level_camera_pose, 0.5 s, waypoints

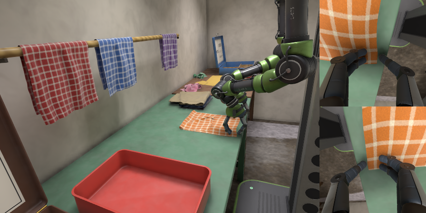R 441 502 1127, 1 100 0, -90 0 45, 28, tips 0 -23 146, 12 22 147, -12 22 147. L 346 502 929, 0 100 0, 90 0 -44, 28, tips 0 23 146, 12 -22 147, -12 -22 147. Base. Camera 521, -3 33 94, 100 10 0
R610625532501600500410500545028t500500500i500500500m500500500 L586625482500600500590500456028t500500500i500500500m500500500 B500500500

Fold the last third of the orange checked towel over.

R610626532501600500410500544019t500505500i500495500m500495500 L586626482500600500590500456019t500495500i500504500m500504500
